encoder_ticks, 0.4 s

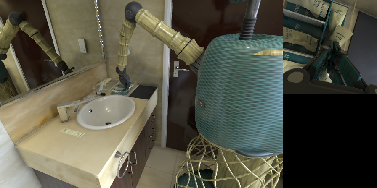R joints 133 27 -37 104 -45 -23 -63, 477 -793 50, -23 -42 -88, -88 47 0, 1. Torso joints 636. Base. Camera 573 553 634, -15 -88 -45, -98 18 -4
3559,2355,1624,3233,1536,1788,1330,1,636,0,0,2048

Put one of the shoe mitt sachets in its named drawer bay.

3554,2355,1626,3233,1537,1792,1332,0,636,0,0,2048
